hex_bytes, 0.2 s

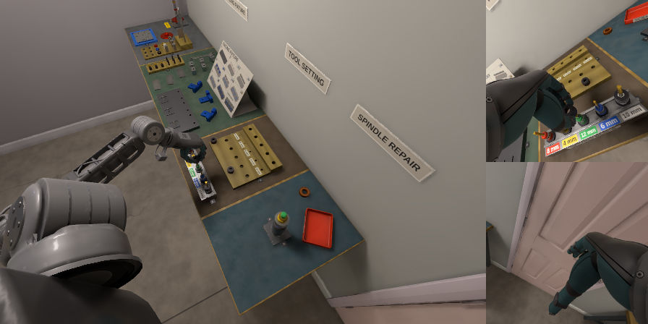R 345 298 -346, 0 100 0, 89 0 45, 96, tips 15 -12 123, 21 106 124, 4 106 125, -13 107 122. L -175 671 469, 0 100 0, -87 0 -49, 19, tips 15 -29 124, 24 -63 125, 6 -62 125, -10 -43 56. Base. Head 63 56. Camera 782, 0 83 56, 100 0 0

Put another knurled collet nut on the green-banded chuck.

8008008008008008000008008008008008008008008008008008008007FE80583F800800800F5B800800800800800800800800800800800800800800800800800
